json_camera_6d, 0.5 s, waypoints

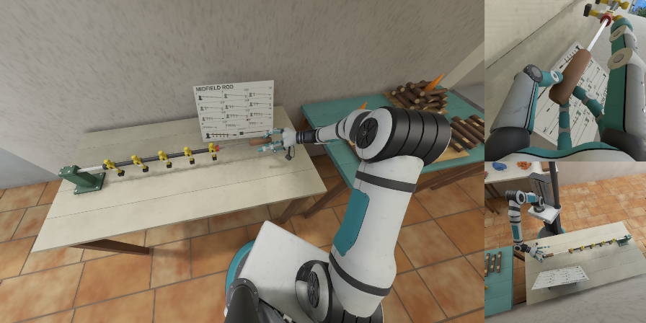R 124 -107 816, -86 1 50, -13 -97 -21, 26, tips 0 -20 145, 94 -31 144, 10 18 144, -15 17 146, -89 -29 145. Base. Camera 1564, 0 -55 -84
{"arm": {"position": [0.124, -0.107, 0.816], "rotation": [-0.486, 0.247, -0.838, -0.134, -0.969, -0.208], "gripper": 0.026, "thumb": [0.000, -0.020, 0.145], "index": [0.094, -0.031, 0.144], "middle": [0.010, 0.018, 0.144], "ring": [-0.015, 0.017, 0.146], "little": [-0.089, -0.029, 0.145]}, "base": [0.000, 0.000, 0.000]}

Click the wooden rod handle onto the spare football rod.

{"arm": {"position": [0.121, -0.105, 0.816], "rotation": [-0.479, 0.244, -0.843, -0.138, -0.970, -0.203], "gripper": 0.012, "thumb": [0.000, 0.004, 0.128], "index": [0.093, -0.030, 0.144], "middle": [-0.001, -0.001, 0.132], "ring": [0.002, -0.002, 0.131], "little": [-0.089, -0.029, 0.145]}, "base": [0.000, 0.000, 0.002]}
